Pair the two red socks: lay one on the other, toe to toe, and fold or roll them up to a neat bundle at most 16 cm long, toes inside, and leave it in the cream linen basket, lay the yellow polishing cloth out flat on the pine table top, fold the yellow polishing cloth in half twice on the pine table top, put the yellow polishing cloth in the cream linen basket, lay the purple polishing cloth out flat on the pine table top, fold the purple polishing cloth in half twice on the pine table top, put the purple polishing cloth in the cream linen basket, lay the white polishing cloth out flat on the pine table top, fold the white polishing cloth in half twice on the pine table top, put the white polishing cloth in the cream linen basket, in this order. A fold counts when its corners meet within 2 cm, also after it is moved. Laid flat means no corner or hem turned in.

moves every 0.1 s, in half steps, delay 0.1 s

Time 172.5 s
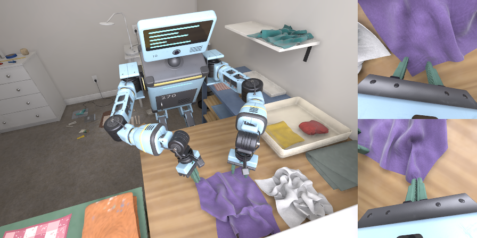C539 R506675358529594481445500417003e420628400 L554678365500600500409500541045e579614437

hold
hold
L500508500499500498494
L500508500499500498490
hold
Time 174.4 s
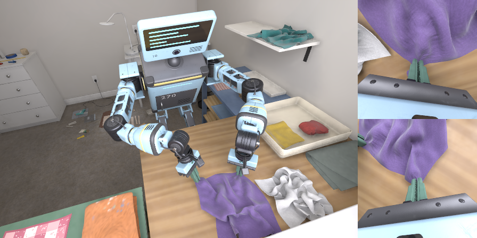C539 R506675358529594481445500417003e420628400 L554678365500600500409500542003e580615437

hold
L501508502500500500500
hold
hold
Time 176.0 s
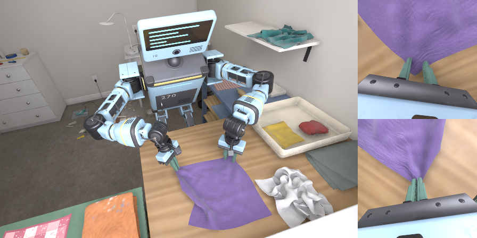C539 R483675375526595485449500414003e395628405 L547678388499600499414500550029e595610446

R489502528 L494508533502502499500
hold
R498500499501500504500
hold
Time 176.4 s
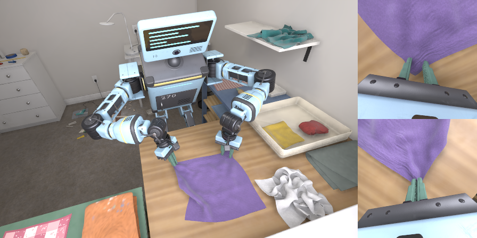C539 R481675381525596486449500414003e392628406 L545678393499600499414500551029e597610449

hold
R493502521 L497508528501500498504
R486504547501500504500 L489508553501500498507
R481504567 L482508571
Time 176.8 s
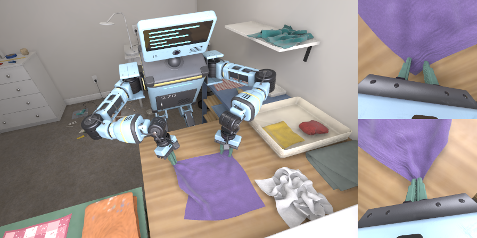C539 R479675386523596486449500414003e391628406 L544678398500600499414500551036e599609450

R479506576503500503500 L480508580
R479508574503500505500e483498507 L480508580e517496518
R481510569 L481508574e514494515
R483510560503500503500 L483508567e511500511
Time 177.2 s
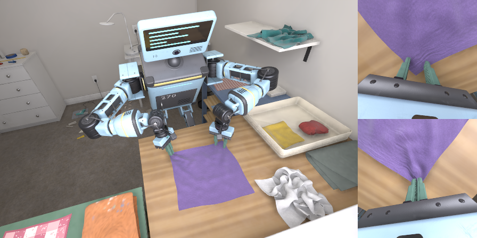C539 R476676400521597487449500414003e388628408 L540678412500600499414500551036e603609453

R484512554503500505500 L484508562502502499503e509500510
R486512547 L486508556
R490510540501500504500 L490508546502500499497
R492508525 L494508531
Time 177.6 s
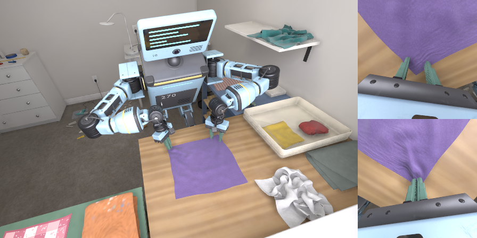C539 R473678411519598489449500414003e386629409 L536678423500600499414500551038e605608456

hold
hold
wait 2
L501508504502500499503
hold
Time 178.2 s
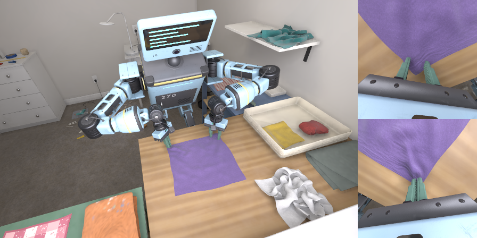C539 R472679413518598489449500414003e386630409 L536678425499600499414500551035e605608456

hold
hold
R496504501502500501509 L502506506
R491504505503500503521 L502506506501502498504
R488504508 L503506505
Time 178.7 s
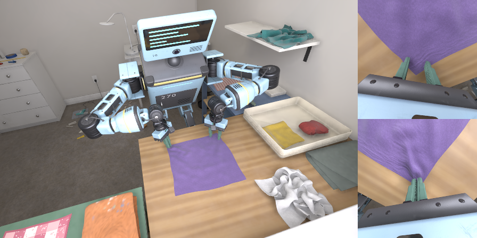C539 R472679414518598489449500414007e386630409 L536678426499600499414500551038e605608456

R489504507501500504515 L503506505
R489504507
R489502505503500503500 L502502506
R492482502503498505500 L503482503
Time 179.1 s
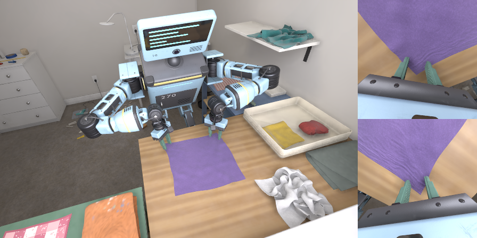C539 R470679415516598490449500414036e385629410 L536678426500600500414500552042e605608456

R497460495503496505500 L502460499500502500500
R507456488503484505500 L500456492499516502500
R516466481502472506503 L498466484499528502500
R518478476502466506500 L499478480499534502500
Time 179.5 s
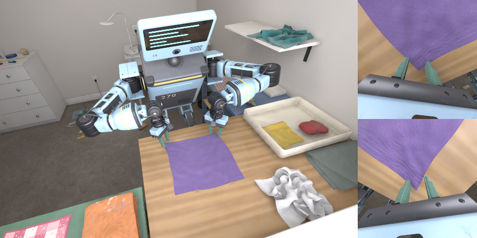C539 R469672414513599493453500412036e386626409 L536672426499600499417500556042e606605457

R518484476501462504500 L499484480499538502500e495488497
R520486476501462504500 L499488480499538502500
R520488476499462504500 L497488480499538502500
R521488478499462502500 L497488480499538502500
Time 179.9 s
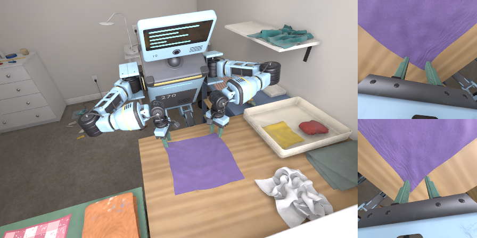C539 R474668408510599498482500402039e392623405 L536668421497600499438499578042e605603457

R519488478501462502503 L497488480497538503500
R518488476501462504500 L497488480497538503500
R518488476499464504500e522484490 L497488482499536502500
R516490481499470502500 L498490484499530502500
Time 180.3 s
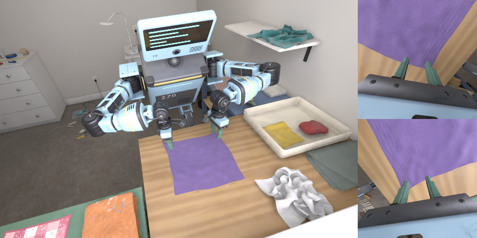C539 R477666404508600501508500400042e396622404 L535665417495600498459500591042e605604456

R511494487501478502500 L499492488498522501500
R506496492500488500500 L498496494500512500500
L499498498500504500500
hold
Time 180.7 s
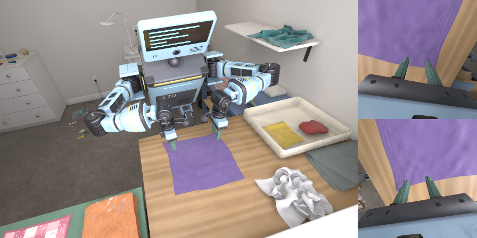C539 R480664401507600502525500403042e399620402 L535664415494600499476500597042e604604455

hold
R501518502499500504500 L501520496501500498500e492500492
R499540502498500507500 L499540490502500493500
R500556500498500509500 L498554486502500491500
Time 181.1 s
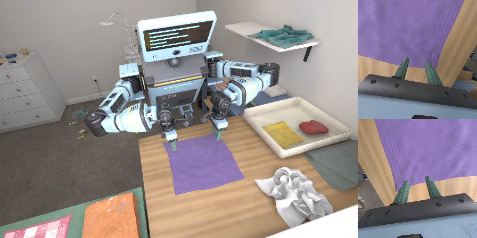C539 R480667401505600501525500403042e400620402 L535666414495600499476500597042e603604455

R501560502498500509500 L498560486502500491500
R501552502 L498554492
R499538502 L498538501
R494520516 L493518521
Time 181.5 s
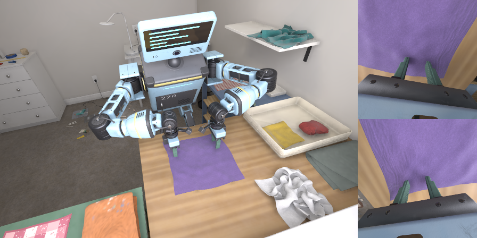C539 R480678401500600500525500403042e402626402 L534678412500600500476500597042e600609450

R487506537e491498505 L488506539e503496505
R483504550 L484506556e506494507
R480504555 L480506565
R479504560 L478506570
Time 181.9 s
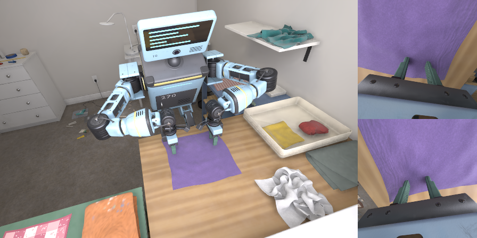C539 R477679409501600500525500403042e400626403 L532678420500600500476500597042e600609451

R479504562 L477506568
R479504562 L479506570
R479504560 L481506567
R481506551 L483506560e495498495
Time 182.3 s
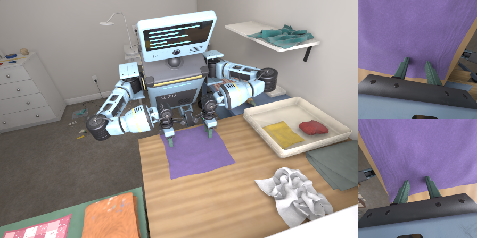C539 R473679422501600500525500403042e398628404 L527678434500600500476500597042e601609452

R486502539 L486502547
R495480518498500501500 L493480521499500498500
R502458493496502501500 L502458493495500497500
R508458467483502498500e504462493 L513458470484498494500
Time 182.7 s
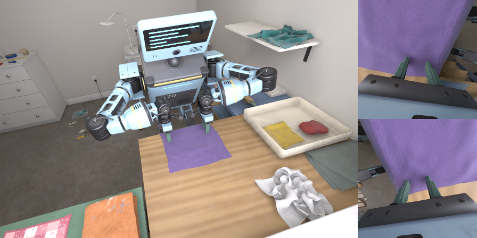C539 R471676428501600499525499403042e398628404 L525676441501600499476501597042e600608451

R510474452472502495503 L519474454473498491503
R510484445465502493500 L521486447468498488500
R510490444463502493504 L521490447466498489500
R510490444463502493500 L521492447463500487500
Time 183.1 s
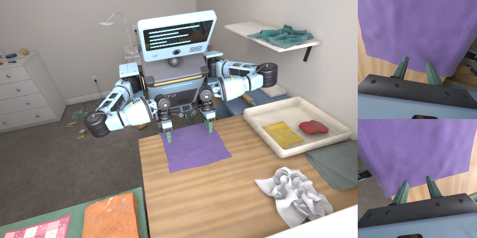C539 R473671418504597478523478405046e398622403 L529670432508598479475522594045e600602452

R510490445464502495500 L521490449465500487500e493486496
R510490445464502495500 L519488449466498489500e493486496
R510490445463502493500 L519488449466498489503
R510488445463500493503 L521490449465498487500
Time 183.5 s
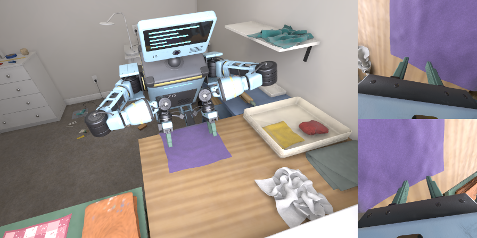C539 R475669406507588452520452415046e400621402 L533668420516588455477548585045e599600451

R509488448463500493500 L521488449465498487500
R509488448463502493500e504496499 L519488449465500487500
R509488450465502495500e508494498 L518488452466500489500
R507488459472502495500 L516490460473500491500
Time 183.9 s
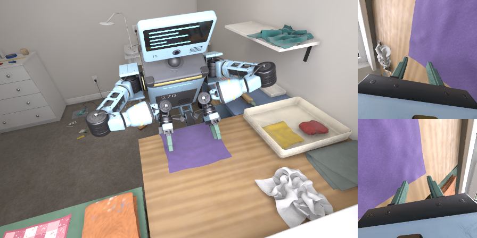C539 R477666394510571430517430431049e400620402 L537665409524571434483570569048e597600449

R504492470479502497500 L511492472479498493500
R502494485 L507494486
R501498496496500499500 L501500498496500499500
L500500500
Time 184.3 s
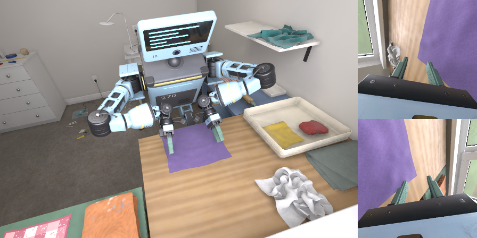C539 R477665389510562422515421440049e402620402 L540664404528562426485579560048e596602448

hold
B499500500
B493499500
B480499500
B465499501
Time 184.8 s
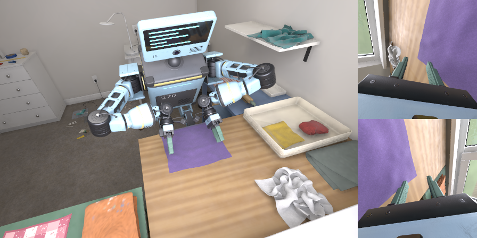C539 R477665390510561422515421440049e401620403 L539664405527561426485579560048e595602449

B453499501
B445499501
B440498500
B439498501
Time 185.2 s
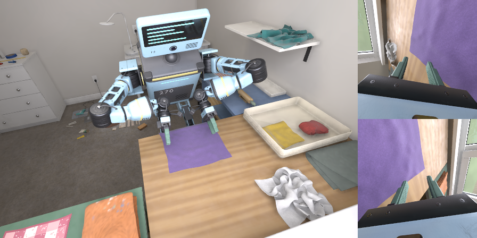C539 R473665408511561422515421440049e397620421 L534664423528561426485579560048e591602468

B443498501
B449499501
B459499500
B471499500
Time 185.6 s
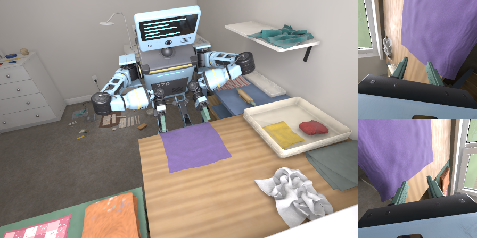C539 R466664432511561421515421441049e390620445 L528664448528561426485579559048e584602492

B486499500
hold
hold
hold
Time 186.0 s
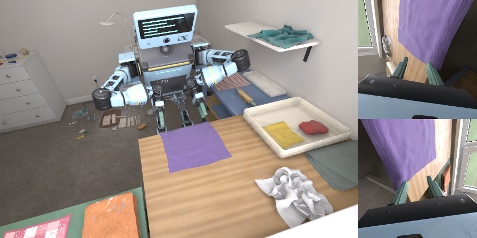C539 R464665440511561421515421441049e388620452 L525664455528561426485579559048e582602500

hold
hold
hold
R501502502498500501500 L501502502
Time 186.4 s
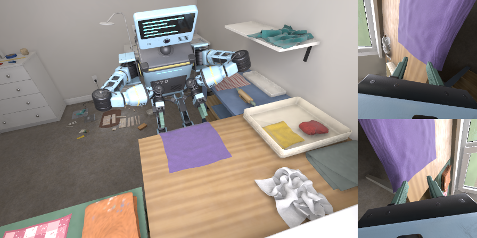C539 R464665439511561422515421441049e388620452 L526664455528561426485579559048e582602499

R495514514491500498500 L496514516491500498500
R489528528482500495500 L490528532482500495500
R484544542473500493500 L483542546473500491500
R483556546469500492500 L482554548469500492500
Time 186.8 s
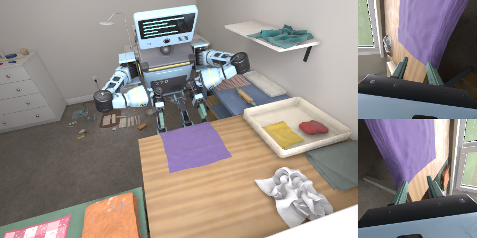C539 R463668442512555418514417446049e389624452 L525667458529556422486583554048e579606497

R491570519478500494500e527556507 L491564521476502496500e451568472
R501576487489500497500e512538507 L501568489489500497500
R509550464e499514504 L510544466498500499500
R512514460e494492500 L510514460500500500500
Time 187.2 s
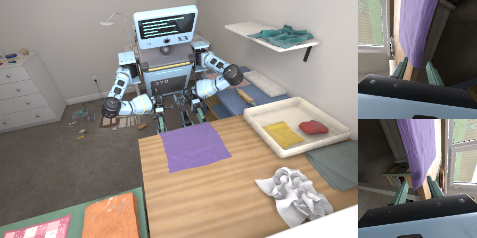C539 R461682447514541410510409461049e394635453 L523680463531541414490591540048e570620490

R506488478 L506488476
R499476498 L501478496
R496472509 L498476509
R497474513 L499476511
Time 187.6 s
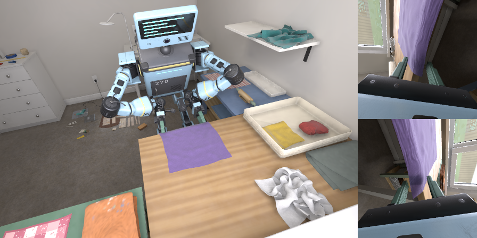C539 R462681442514541410510409461049e393633453 L524680458531540414490591539048e571617491

R497474513 L498478509
R497474511 L499480504
L499488502
R501496502
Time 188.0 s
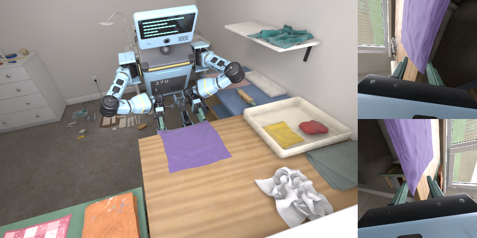C539 R461676444514541410510409460049e392631453 L524675459531541414490591540048e572615492

hold
R500500500500500500460 L500500500500500500460
R500500500500500500460 L500500500500500500460
R500500500500500500460 L500500500500500500460
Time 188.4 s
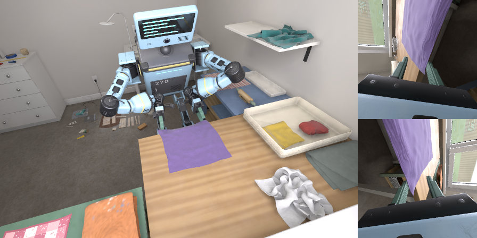C539 R461675445514541410510409460041e393631452 L524675460531541414490591540046e572615492

L500500500500500500468
hold
hold
hold
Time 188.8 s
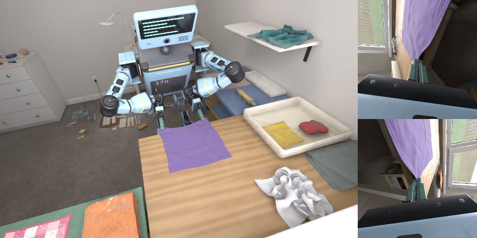C539 R461675445514541410510409460002e393631452 L524674460531541414490591540002e572615492

hold
hold
hold
R501500498 L502500499
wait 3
R498486501509500502500 L501488502509500502500
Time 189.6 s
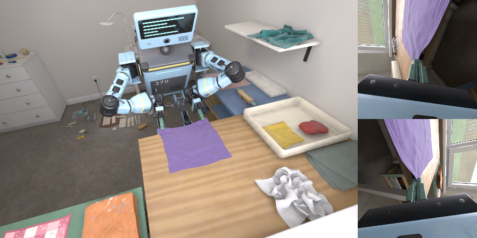C539 R462675444514541410510409460002e393631452 L524674460531541414490591540002e573615492

R499472502520500505500e487468497 L499474504520500505500
R498460507529500507500e482454496 L498460509529500507500
R497452511534500510500 L497452513536500509500e529438530
R494448522538500510500 L494448524538500510500
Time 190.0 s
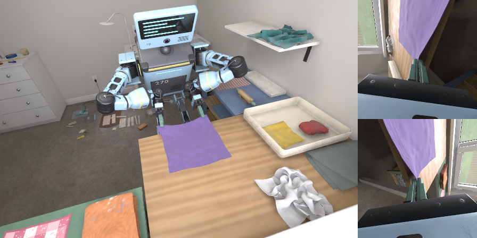C539 R461669445512555417513417446002e390625452 L524668461529555422487583554002e577608495

R492448533538500510500e489444499 L490448534538500510500
R491452542538500510500e498424501 L491450542538500509500
R488450547538500510500e495406505 L490450546538500509500
R486448549538500510500 L488450547538498510500
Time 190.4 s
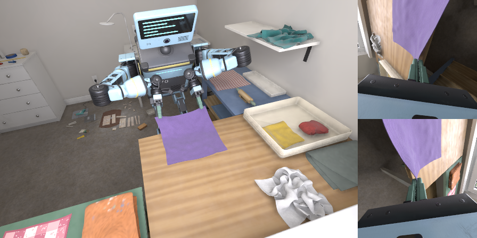C539 R460657453507576436519436426002e388612452 L522657469524576440482564574002e582596501

R486452547538500510500 L488452547536498509500
R488460539531500508500e487442514 L490458538531500508500
R492470525524502506500e491450513 L492470525524500506500
R501484496518502505500e493482506 L503484495520500505500
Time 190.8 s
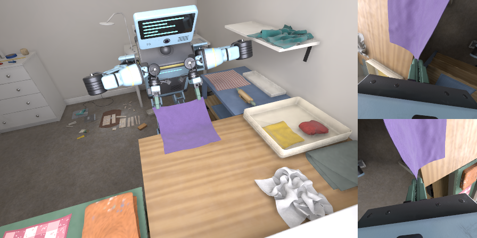C539 R457647462502591458522458412002e385596455 L519646478518591462478542588002e585588507

R510496462516500504500 L513498463516500504500
R517502433518500505500 L519504433518498504500
R520502420520500505500 L520504420520500505500
R518502429518500504500 L518500429518500504500e492512488
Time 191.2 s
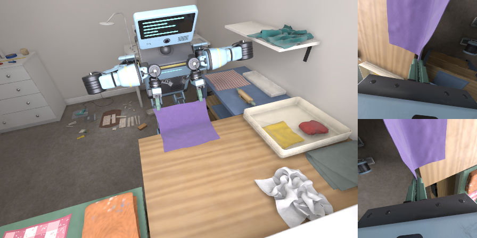C539 R460646450498596471523472407002e385598454 L522646466515596475477528593002e586592506

R514500451511500503500 L514500451511500503500e489500491
R508500475 L508500475e495500495
hold
R500500500500500500500 L500500500500500500500
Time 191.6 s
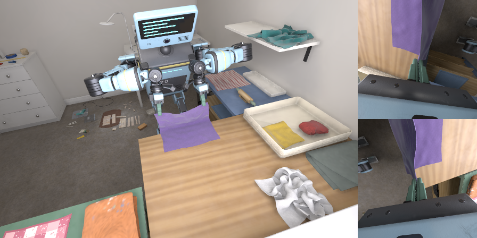C539 R462646443497597476524477406002e387599454 L524646459514597480476523595002e585592505

hold
hold
hold
hold
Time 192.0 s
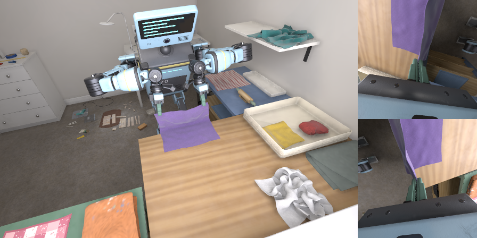C539 R462646443497597476524477406002e387599454 L524646459514597480476523595002e585592505

hold
hold
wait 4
R509504481509500502500 L511504480509500502500
R518510460518500505500 L524510458518500504500
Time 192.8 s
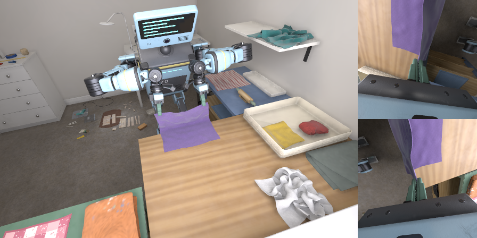C539 R462646443497597476524478405002e387599454 L524646459514597481476522595002e585592505

R526522441527500507500 L533522437527500507500
R529532430531500508500 L535532429531500508500
R524548429533500508500e565524489 L528548428533500508500
R520562435533500508500e568532490 L522562434533500508500
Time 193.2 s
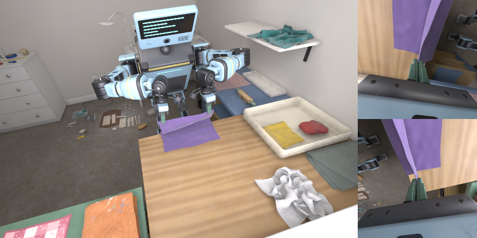C539 R468653428491600501524503403002e400604450 L531653443508600505476497597002e579599498

R515568442529500507500 L515570442531500508500e439548452
R513572449527498507500 L514572451529500507500
R513560455522498506500 L510558454522500504500
R510562462521500507500 L510562462519500503500
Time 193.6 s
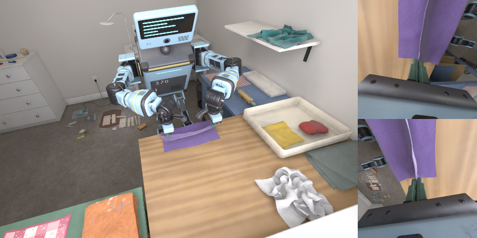C539 R470666417486597520524523406002e412610450 L534665433503597525476477594002e568607490

R508550467516500504500 L510550466515500502500
R508540475511500503500 L508542475511500503500
R505524486507500502500 L503524487507500502500
L501510496
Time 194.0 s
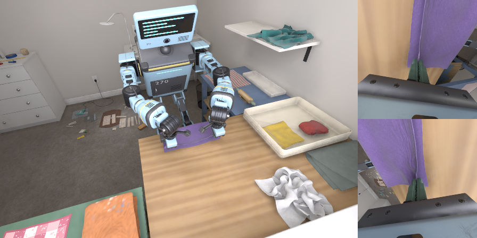C539 R472676411484594531523534409002e429618452 L536676426500594535477466591002e552616483

hold
hold
R499500498
R498498501498500501500 L501496502
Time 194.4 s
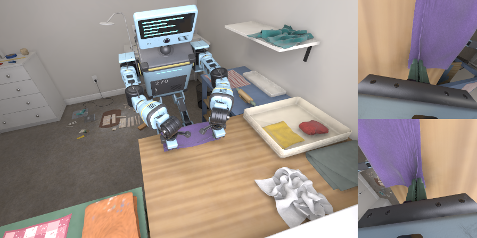C539 R472677411483594531523534409002e433619453 L536676426500594535477466591002e549617482

R497486511494500500500 L498486509495500497500
R495472520491500496500 L495472520489500497500
R493462529488500495500 L493462529487500497500
R490454538484500496500 L490454538485500498500e575458534
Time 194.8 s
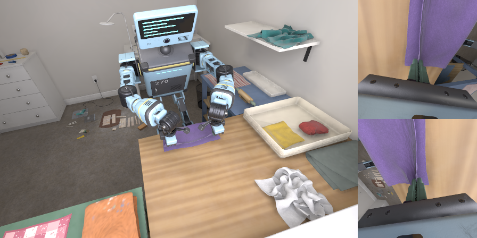C539 R471673414485595526524529407002e424617451 L535672429502595530477471593002e556615484

R487446543482500496500e418462495 L487448545482500496500
R485442552480500495500 L485442554480500495500
R484438562478500494500 L483438560478500496500
R482440571475500492500 L483440567476500494500
